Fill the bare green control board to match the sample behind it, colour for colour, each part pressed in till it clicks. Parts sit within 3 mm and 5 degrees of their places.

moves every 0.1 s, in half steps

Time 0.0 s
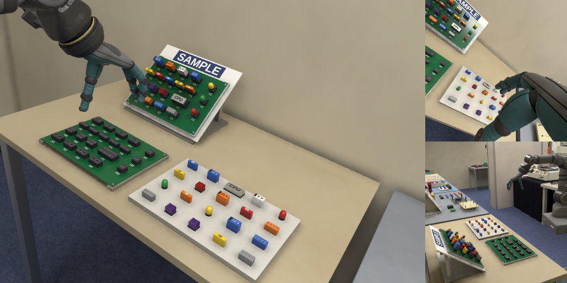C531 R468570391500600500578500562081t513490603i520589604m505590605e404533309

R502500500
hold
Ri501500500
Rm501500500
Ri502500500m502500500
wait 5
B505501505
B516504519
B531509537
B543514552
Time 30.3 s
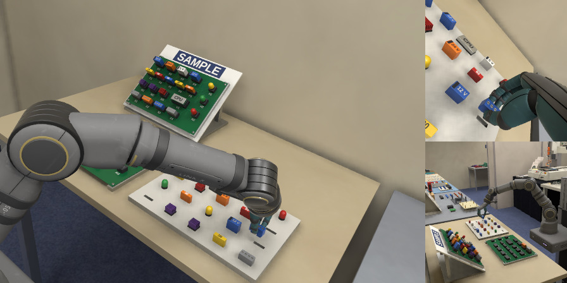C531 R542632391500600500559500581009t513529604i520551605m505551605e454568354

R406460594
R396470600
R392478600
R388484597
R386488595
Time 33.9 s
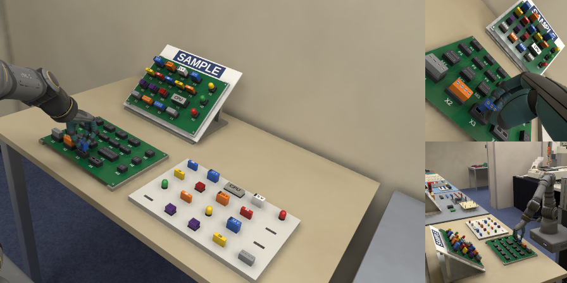C531 R434634451500600500561501580009t513529604i520551605m505551604e421558355

R500500500504496500500
R500502498506492498500
R500506498
R502510498
R502516500
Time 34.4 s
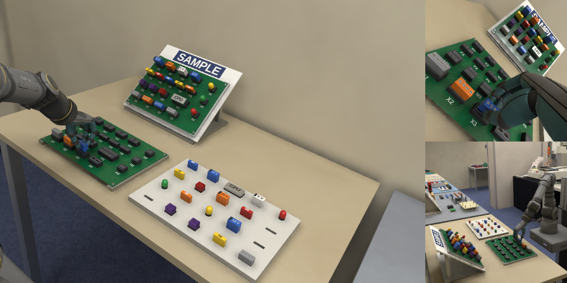C531 R434635451500600502558498582009t513529604i520551605m505551604e421558354

R502520500
R502524500
R502526500
R502526500
R502520500
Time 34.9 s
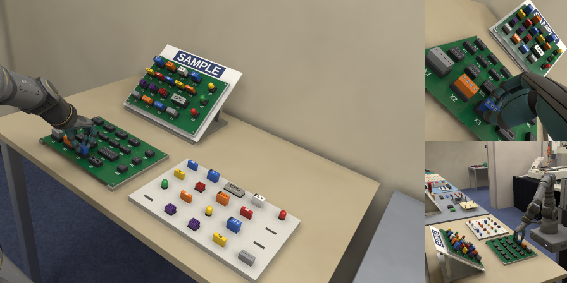C531 R434637451501600503558497582009t513529604i520550604m505550604e421558356

R502504500t501517494m500493498
R502494500
R502492500
hold
hold
hold
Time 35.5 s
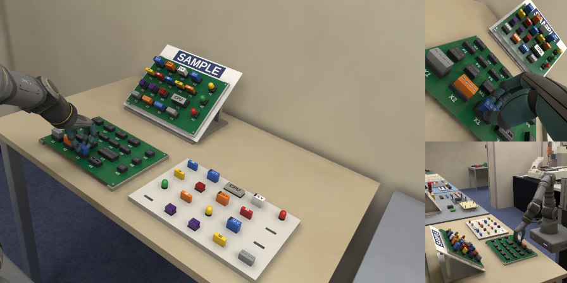C531 R434637451500600502558498582010t513529604i520551605m505551605e421558355

hold
R502498500t500509497i499496499m500496498
R502500500t500501500i500500501m500499500
Rt500499500i500501500m500501500
R502498500t500499500i500502500m500502500
R504486498t500498499i500502499m500503499
R512472496t500498500i500503500m500503500
R542466485t500490500i500509500m500508500
R575468474t500490500i500509500m500509500
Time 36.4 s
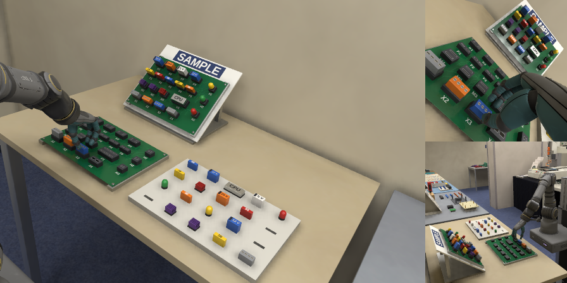C531 R437633450500600502558498582024t513522604i520558605m505557605e421558353

R607476460t500492500m500507500
R627482451i500503500
R637488445
R641490441
R639492437
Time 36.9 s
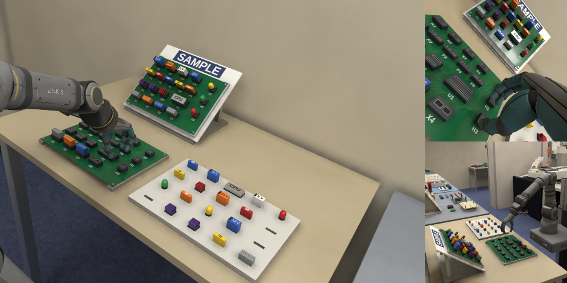C531 R462630440500600502558498582034t512516604i520563605m505562605e421557348

R640494433498500500500
R638496429
R634498425
R630500419
R628500413500502498500
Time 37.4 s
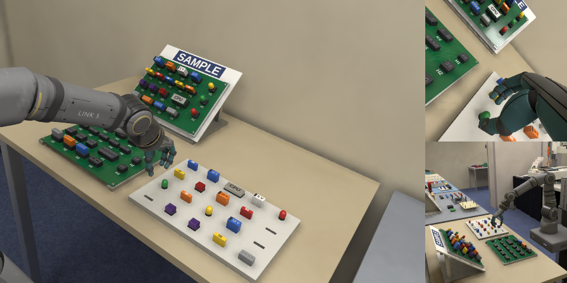C531 R489629425499600501558499582034t512516604i520563605m505562605e425557348

R624502409
R620502405
R616504401498500500500
R612504397498500500500
R608506392
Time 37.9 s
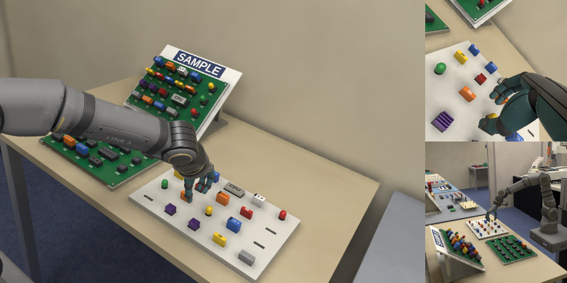C531 R510630408499600501559499581034t512516604i520563605m505562605e431558351

R605506388
R603508386
R599510386
R590512394
R576514406
